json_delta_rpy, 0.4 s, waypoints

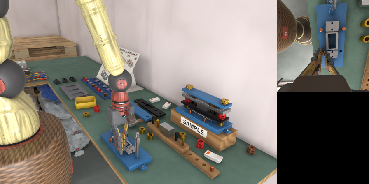R 392 -33 54, 0 0 -100, 96 28 0, 9. Base. Camera 248 -696 570, 28 88 -38, 96 -29 2

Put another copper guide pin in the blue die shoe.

{"arm": {"position": {"x": -0.1, "y": 0.1, "z": -0.6}, "rotation": {"roll": 0.0, "pitch": 0.1, "yaw": 0.0}, "grip": 0.14}, "base": {"forward": 0.1, "left": 0.0, "turn_left": 0.0}}
